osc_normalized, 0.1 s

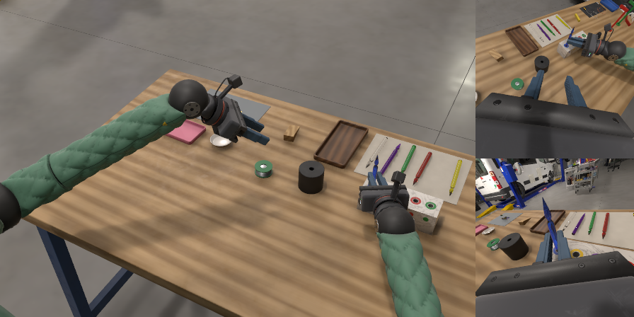R 981 -384 105, 92 33 -19, 34 -94 0, 11. L 886 -107 257, 41 -67 -62, -85 -53 0, 42. Camera -97 -433 1077, 70 28 -66, 34 -94 -4

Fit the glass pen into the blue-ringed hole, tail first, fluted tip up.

[-0.001, 0.001, -0.008, 0.000, 0.000, 0.000, 0.86, 0.001, 0.002, -0.001, 0.000, 0.000, 0.000, 0.24]
